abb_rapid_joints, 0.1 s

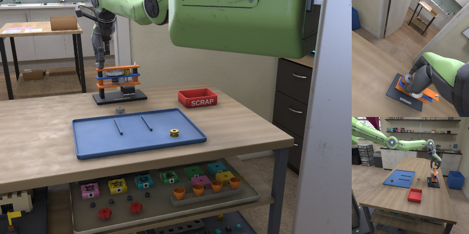R joints 61 20 33 -66 23, 712 -404 989, -7 9 -99, 79 -60 -12, 20, tips 15 22 125, 15 71 126, 6 44 70, -10 41 63. Torso joints 785. Base. Camera -135 445 1245, 51 -78 -36, -84 -54 -1
MoveAbsJ [60.5,19.9,33.4,-66.4,22.9], vmax, fine, tool0;
g_MoveTo 20.1;
Set_thumb [14.9,22.4,124.5];
Set_index [14.8,71.4,125.7];
Set_middle [6.4,43.7,69.8];
Set_ring [-10.3,40.7,62.5];
Set_torso [784.9];
Set_base [0.0,0.0,0.0];

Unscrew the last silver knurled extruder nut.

MoveAbsJ [51.3,21.0,48.8,-70.1,51.8], vmax, fine, tool0;
g_MoveTo 11.6;
Set_thumb [14.9,28.4,124.5];
Set_index [14.7,65.2,125.7];
Set_middle [6.3,43.7,74.3];
Set_ring [-10.3,40.5,66.2];
Set_base [0.1,0.0,0.0];
